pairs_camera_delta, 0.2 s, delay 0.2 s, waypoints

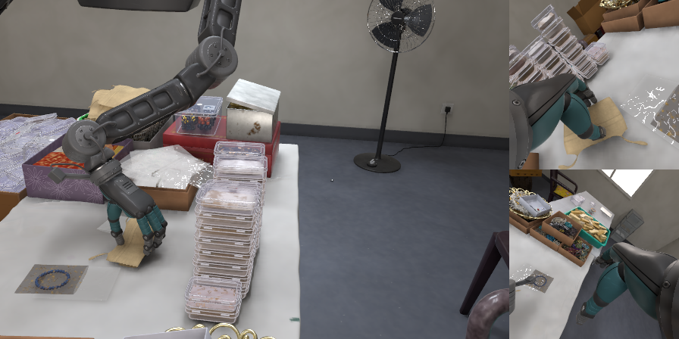R -476 -165 768, -4 90 43, -8 42 -90, 96, tips 15 -12 123, 21 106 124, 4 106 125, -13 107 122. L -239 147 919, -1 91 41, -92 -17 35, 52, tips 15 -13 124, 21 -80 126, 4 -80 125, -13 -81 122. Camera 565, 4 -90 -43

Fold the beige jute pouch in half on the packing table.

R: position x=+0 y=+0 z=+0 | L: position x=+0 y=+12 z=+6 rotation rx=-0.4 ry=-0.5 rz=-0.5 grip=+1 thumb thumb_x=+0 thumb_y=+0 thumb_z=+0 index index_x=+0 index_y=+0 index_z=+0 middle middle_x=+0 middle_y=-1 middle_z=+0 ring ring_x=+0 ring_y=+0 ring_z=+0
